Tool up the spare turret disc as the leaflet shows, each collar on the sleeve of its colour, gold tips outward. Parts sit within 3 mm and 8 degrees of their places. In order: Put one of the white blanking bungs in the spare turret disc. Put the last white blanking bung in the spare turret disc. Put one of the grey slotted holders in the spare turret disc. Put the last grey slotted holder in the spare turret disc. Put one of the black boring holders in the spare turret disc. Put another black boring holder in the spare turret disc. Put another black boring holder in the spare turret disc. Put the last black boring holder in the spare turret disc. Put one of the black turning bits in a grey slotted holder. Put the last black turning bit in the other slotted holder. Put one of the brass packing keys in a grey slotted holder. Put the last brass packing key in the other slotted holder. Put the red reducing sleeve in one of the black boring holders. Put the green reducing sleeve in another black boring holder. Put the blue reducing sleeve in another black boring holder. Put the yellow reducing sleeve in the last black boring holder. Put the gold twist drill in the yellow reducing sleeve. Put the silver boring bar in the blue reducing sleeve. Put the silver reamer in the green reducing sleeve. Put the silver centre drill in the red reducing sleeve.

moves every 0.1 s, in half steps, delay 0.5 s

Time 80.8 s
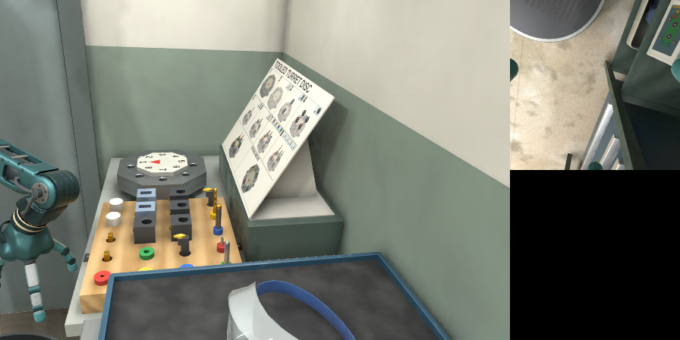C525 R395646413500600500600500499148t500416653i573542653m427542653e356565436

hold
R499486498491490494500t500506500i495497500m505497500
R498464497476476485500t500512500i490494500m510494500
R494438495461460481500i490494500m510494500
R490414493450444480500t500509500i491495500m509495500
R498400491446432480500t500506500i491495500m509495500
R514394489448428484500t500505500i491495500m509495500
R532392493453424490500t500505500i491495500m509495500
R550392500455422496500t500507500i491495500m509495500
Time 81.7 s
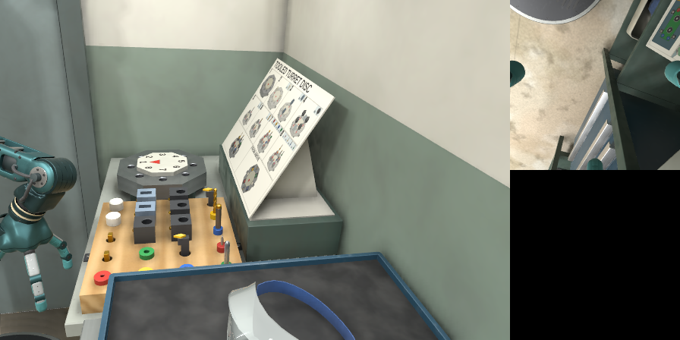C525 R396640412507599489599494511135t500424653i566538653m434538653e350566439

R562390509462424503500t500508500i490495500m510494500
R566390518469428508500t500508500i490494500m510494500
R565388521477434517500t500508500i491495500m509495500
R564386520487438522500t500508500i496498500m504498500
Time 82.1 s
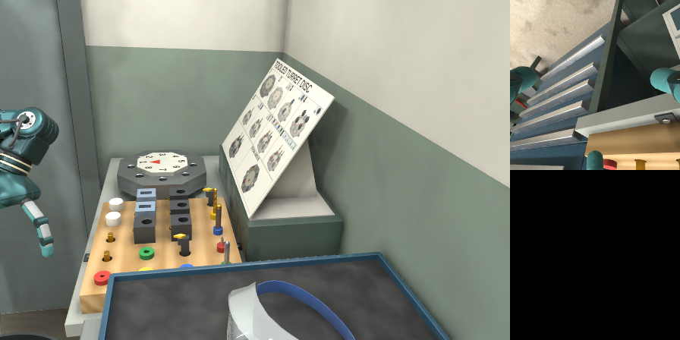C525 R396621410529589464584495554115t500432653i556533653m444533653e329566443

R552400514495444524500t500508500i497498500m503498500
R538422507498454521500t500508500
R521452502500470513500t500503500i493496499m507496499
R507480500501486504500t500514498i480488495m520488495
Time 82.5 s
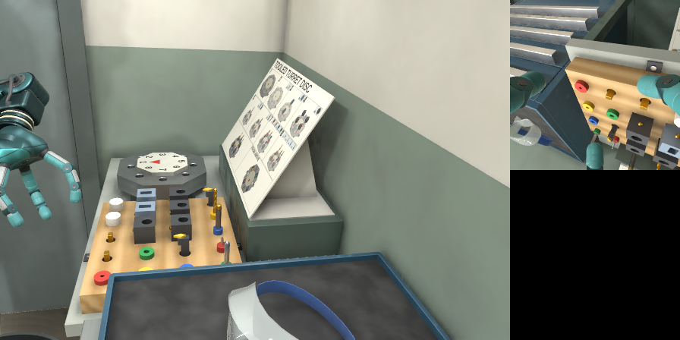C525 R410594412549580465536519592090t500442653i544526653m456525653e324565441

Rt500503499i497498499m503498499
Rt500501500i505503501m495503501
hold
Ri507504501m493504501
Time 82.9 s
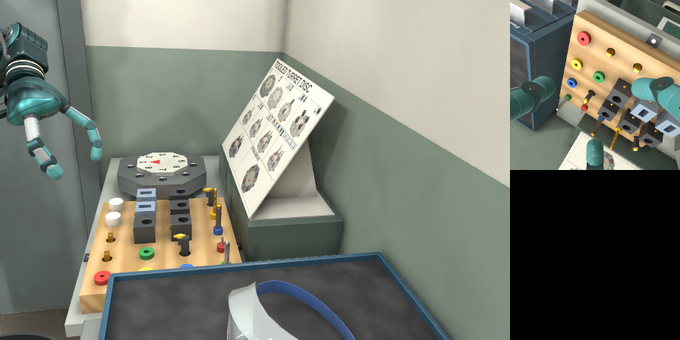C525 R421575415546587480496524597078t500451653i540523653m460523653e338567443

hold
B505500501
B518500502
B533500504
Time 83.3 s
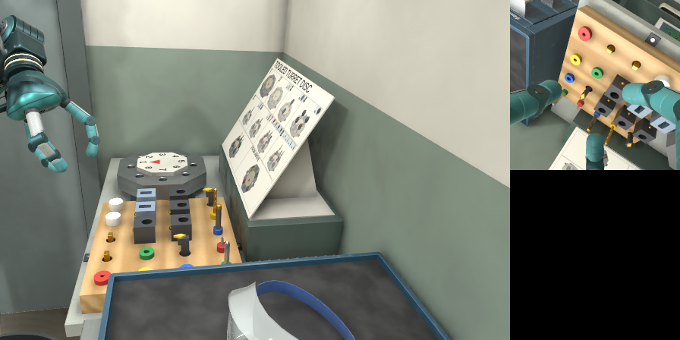C525 R421573415546587482492524597067t500456652i535520652m465520652e340567443

R511504502 B540500505
B537500505
B525500503
hold
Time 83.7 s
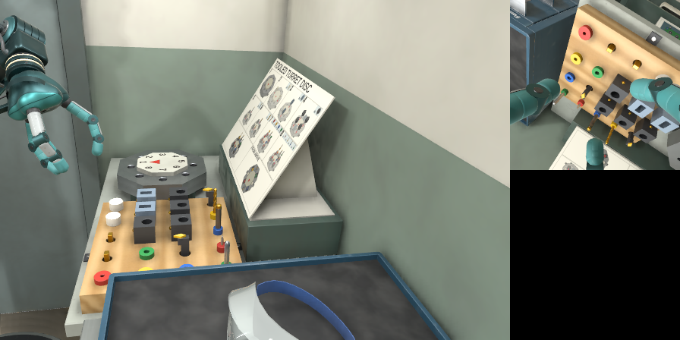C525 R421573415546587482492524597074t500455653i539523653m461523653e341567443

hold
hold
hold
hold
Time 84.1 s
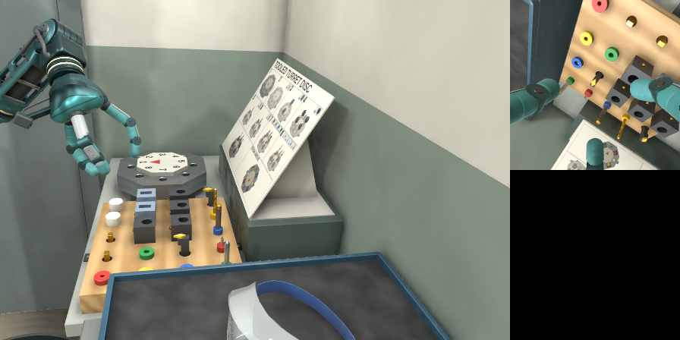C525 R440574416545587483491524597074t500455653i540523653m461523653e355567443

hold
hold
hold
hold
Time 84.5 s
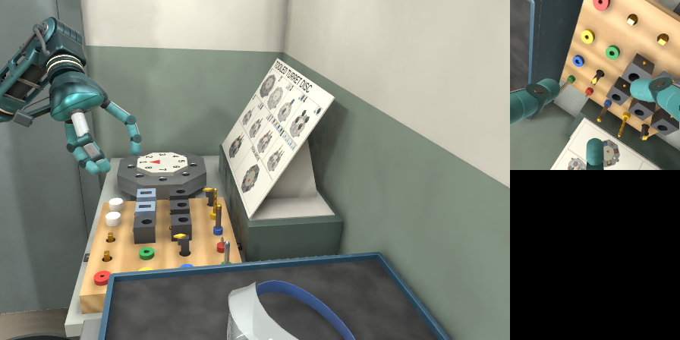C525 R437573416546587483491524597074t500455653i540523653m461523653e358567443

hold
R502496526506494511500t500505500i496498500m504498500
R502494556511486524500t500510500i491495500m509495500
R496504582513476538500t500512500i490494500m510494500
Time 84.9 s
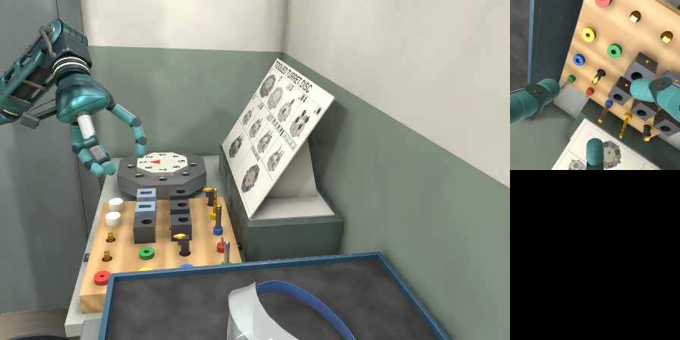C525 R440574416546587483491524597074t500455653i540523653m461523653e358567443

R486524595512468546500t500512500i489494500m511494500
R467558577509474546500t500504499i495497499m505497499
R456590548507486540500t500514495i483490493m518490493
R458608521503494530500t500502500i497498500m503498500
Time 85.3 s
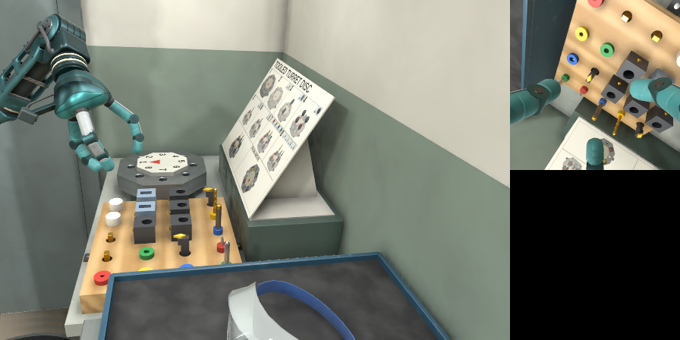C525 R439573420542590487487520597071t500457653i538522653m462522653e360567443

R470608507501498519500t500510497i489494496m511494496
R484592502500500510500t500496502i505503503m495503503
R494566499
R498534501t500495502
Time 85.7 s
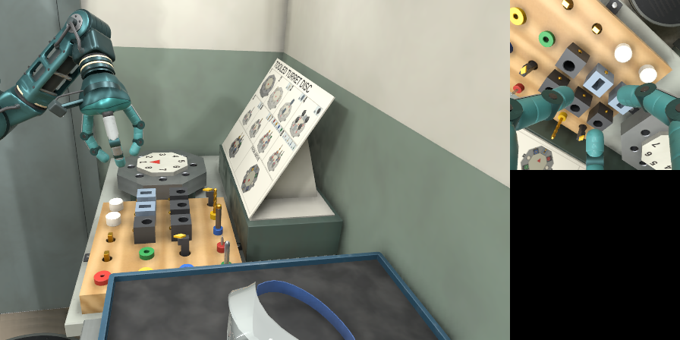C525 R434582438513599499465505594046t500469652i528516652m473516652e370566445

hold
hold
hold
R500512497
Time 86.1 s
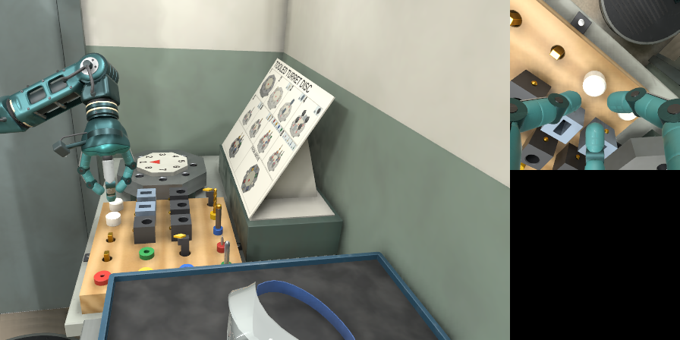C525 R428603440500600500463500593031t500475651i520512650m480512650e361567443

R502526499
R502532499
R502532499
R502530499
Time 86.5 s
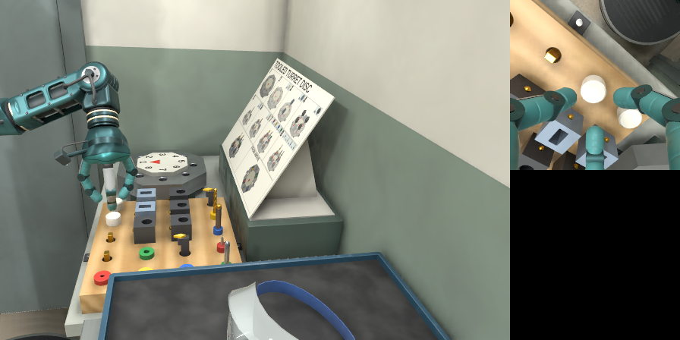C525 R428606440500600500463500593040t500472652i525514652m476514652e359567443

R500528500
R500516500
hold
hold
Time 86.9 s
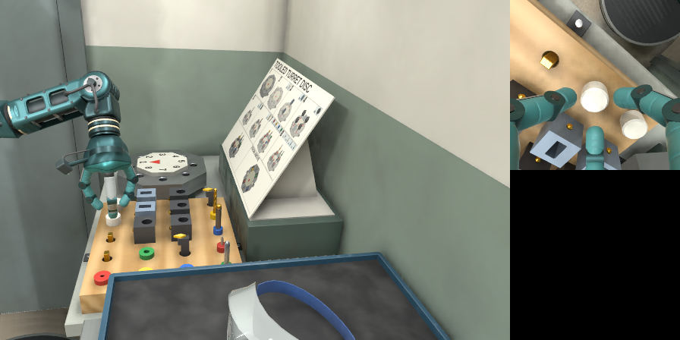C525 R428610439500600500463500593040t500472652i525514652m476514652e358567443

R500500500t500502500i499499500m502499500
Rt500504500i497498500m503498500
hold
Rt500504500i497498500m504498500
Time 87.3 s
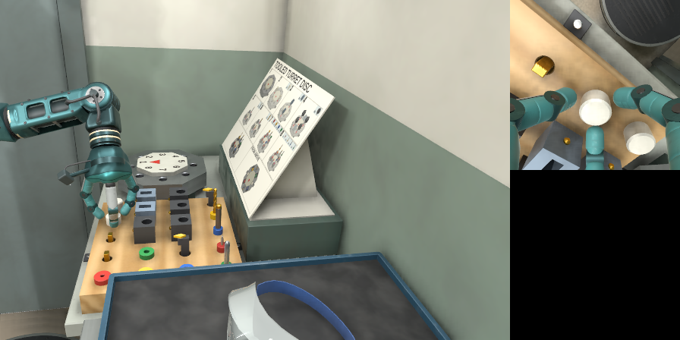C525 R428616439500600500463500593040t500472652i525514652m476514652e358567443

Rt500504500i497498500m504498500
Rt500504500i497498500
Rt500504500i497498500m504498500
Rt500499500i499500500m501500500
Rt500504498i494496497m507496497
Rt500509496i488493494m513493494
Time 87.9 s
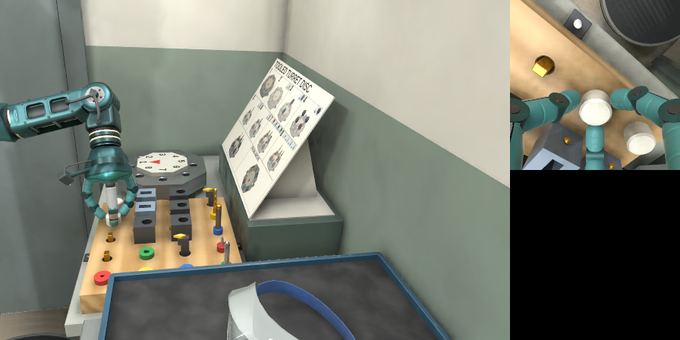C525 R428616439500600500463500593032t500476652i522512652m479512652e358567443

R500498500t500513494i484491492m516491491
R500478500t500512495
R500458500
R501446502
R506440505502502499500
R525434524512510489500
R546434548522518479500
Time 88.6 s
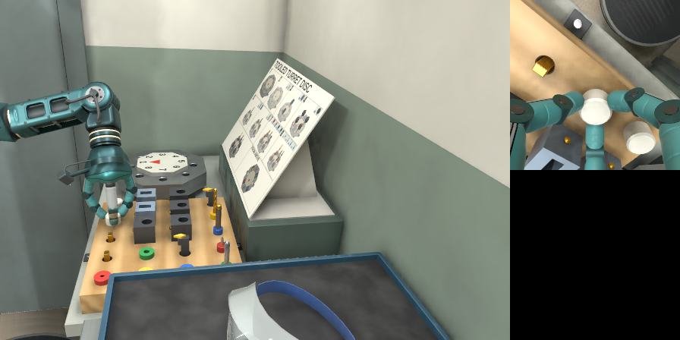C525 R428615439500600500463500593025t500480651i519511652m482510652e358567443

R562454571531528472500
R570478588542538469500
R570494595549550472500
R566500596552558476500
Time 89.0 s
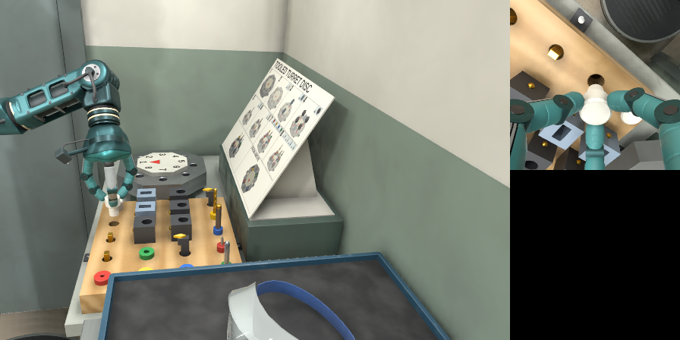C525 R430603440502600502465499594025t500480651i519511652m482510652e360567443

R557502590551564482500
R549502580552568489500
R541504572551570495500
R535502564547572500500
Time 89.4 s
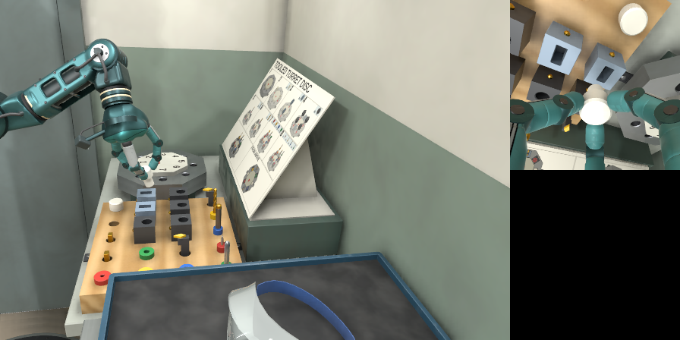C525 R444595457527594523486480597025t500480651i519511652m482510652e368566445

R528502554544576505500
R521500549542576509500
R513500545540576513500
R508500541537576517500
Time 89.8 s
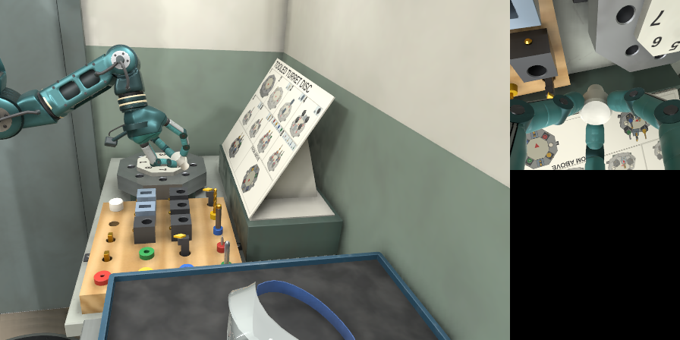C525 R458594476553577535527445579025t500480651i519511652m482510652e374565448

R498500541536578518500
R491500544534576522500
R483498547533574525500
R475498553534576529500
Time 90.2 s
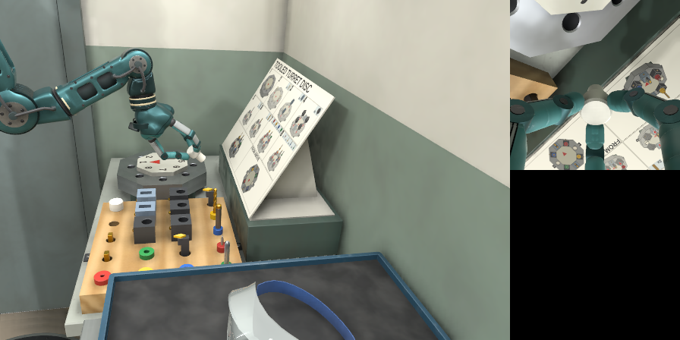C525 R464594488568569523562428533025t500480651i519511652m482510652e379564452

R464498559532574533500
R456498565532572536500
R446498572531570542500
R438500578530566547500
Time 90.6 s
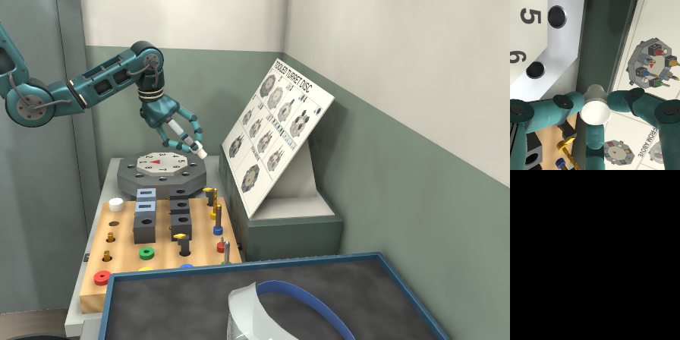C525 R463594497565576503573437474025t500480651i519511652m482510652e384561458

R431508578527560550500
R429522572522554551500
R448538548515536536500
R473546520506518518500
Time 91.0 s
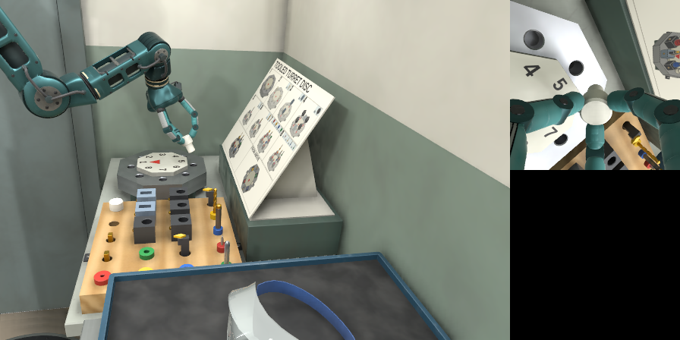C525 R455594510543590492556467424025t500480651i519511652m482510652e389558464

R490532503500506507500
R497510500501500502500
hold
R500500497
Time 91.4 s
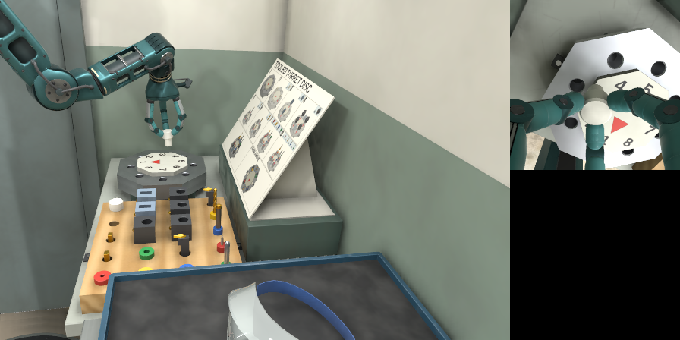C525 R440598527506600499524498403025t500480651i519511652m482510652e391556470

hold
hold
R500502500
R497506500
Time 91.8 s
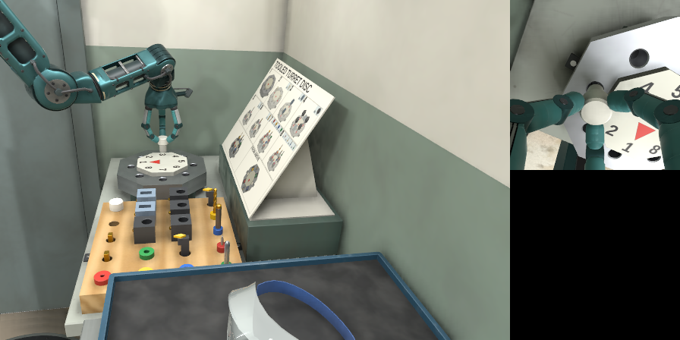C525 R437603529500600500520500402025t500480651i519511652m482510652e390556470

R497510500
R497510500501500502500
R500510500
R500510500
R500510500
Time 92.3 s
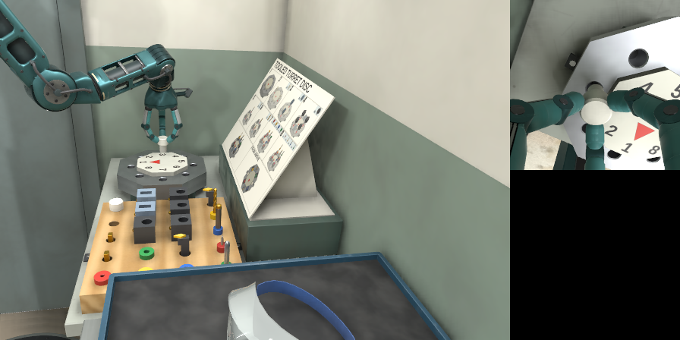C525 R437603529501600501520500402025t500480651i519511652m482510652e390556469

R500510500
R500510500
R500510500
R499510498
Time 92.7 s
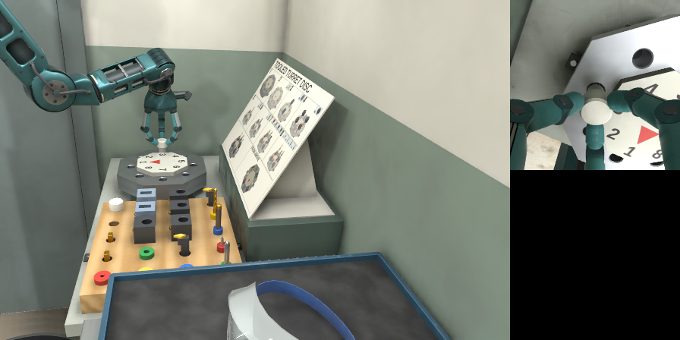C525 R437606529500600501520501402025t500480651i519511652m482510652e390556469

R500510500
R500510500
R500508500
R500508500
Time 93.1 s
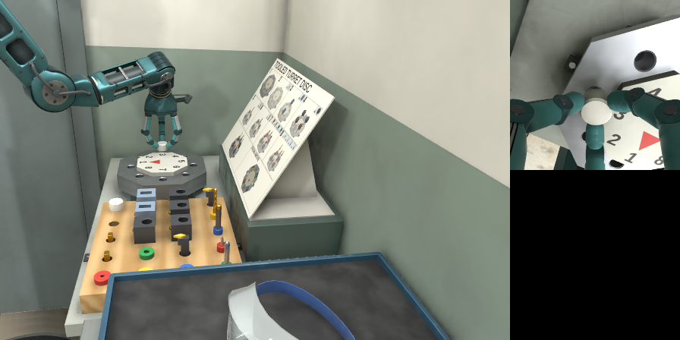C525 R437608529500600501520501402025t500480651i519511652m482510652e390556469

hold
hold
Rt500508497i489493495m511493495
R500500500500502500500t500503499i496497499m504498499
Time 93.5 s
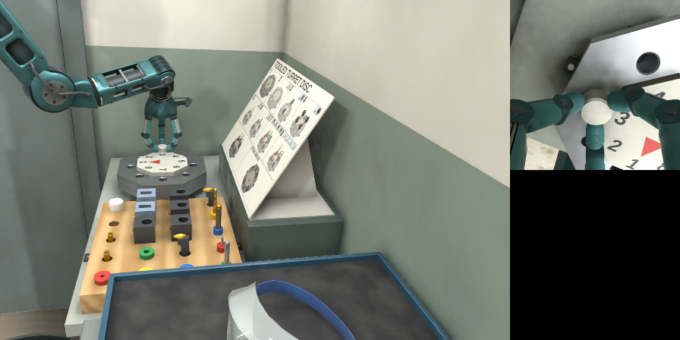C525 R437610529500600501520501402025t500480651i519511652m482510652e390557469

Rt500499500i501500500m499500500
R500496497t500499500i501501500
R501478494t500498500i502501500m499501500
R505458486500504500500t500498500i502501500m498501500
R519460449500518497500t500496500i503502500m496502500
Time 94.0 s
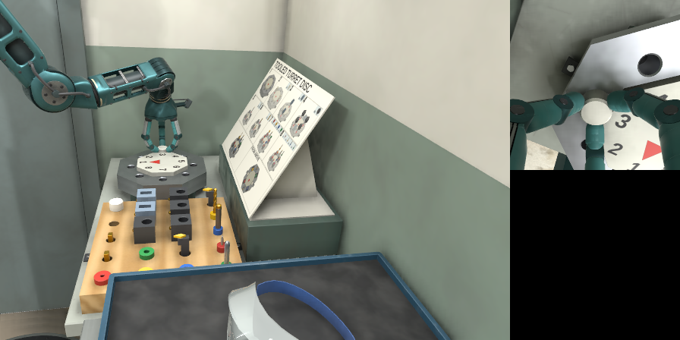C525 R437611529500600501520501402025t500480652i519511652m482510652e390557469

R530476406502530496500i502501500
R529488381502538496500t500496500i502501500m497502500
R522496372502540496500i502501500m498501500
R509500371500542497500m498501500
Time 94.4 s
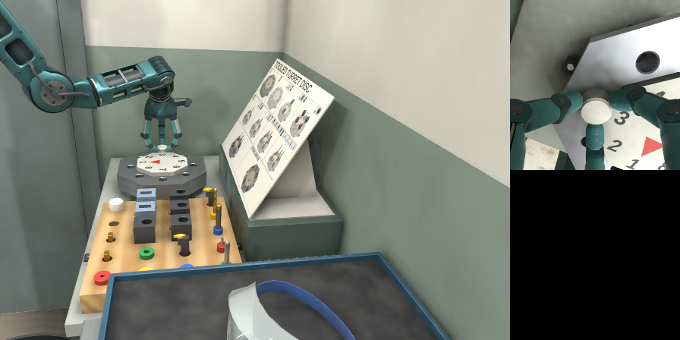C525 R437609528500600501519501402029t500477652i521512652m480511652e389557468

R498502372499544498500
R483502373497544500500
R470502375497544502500
R456502381498546504500
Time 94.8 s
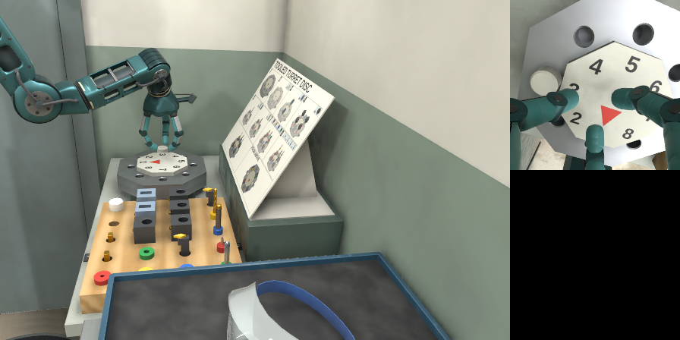C525 R441603515502600502504502400036t500474652i523513652m477513652e385561459

R446508386498546504500
R444532407496542505500
R450556435498532507500
R468562464498518504500
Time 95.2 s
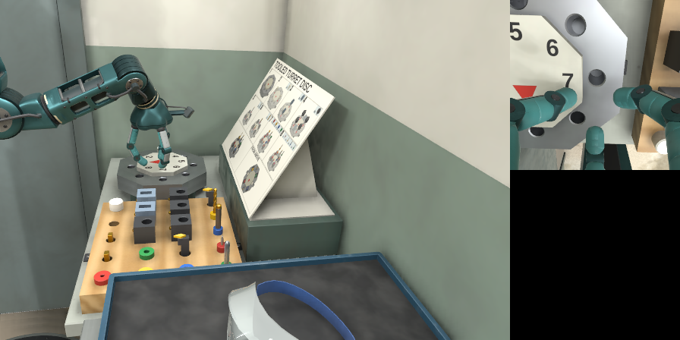C525 R441603483505600502468503405040t500472652i525514652m475514652e372565447

R489552488
R499528498
hold
R502500499
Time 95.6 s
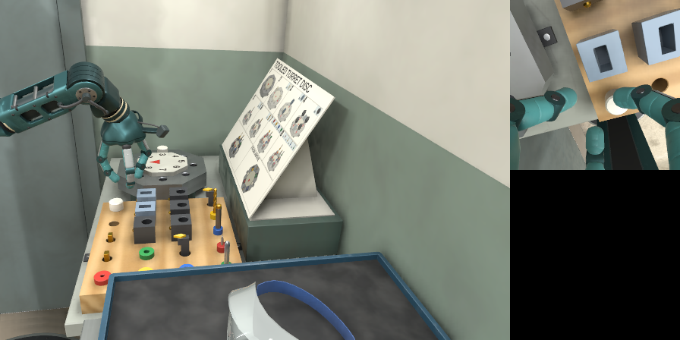C525 R429606460502600501439502421040t500472652i525514652m475514652e354567443

R500500500
Rt500502500i498499500m502499500
Rt500504500i496498500m504498500
hold
